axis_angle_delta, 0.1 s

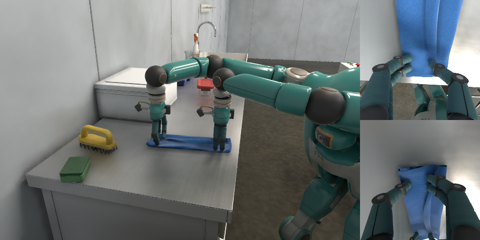R 607 -386 21, -3 -4 -100, -65 -76 5, 30, tips 0 -26 146, 12 21 147, -12 21 147. L 439 -241 20, -2 -3 -100, -65 -75 4, 33, tips 0 27 146, 12 -23 147, -12 -24 146. Camera 982 408 462, -47 -79 -39, -86 51 0

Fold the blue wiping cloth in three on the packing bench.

right position: -0.4 -0.4 0.0; rotation: -0.05 0.97 -0.22 0.1; gripper: 5.4; thumb: 0.0 -1.2 -0.1; index: 0.0 1.1 -0.1; middle: 0.0 1.2 -0.1
left position: -0.3 -0.3 -0.2; gripper: 5.5; thumb: 0.0 0.9 -0.1; index: 0.0 -1.4 0.0; middle: 0.0 -1.4 0.0
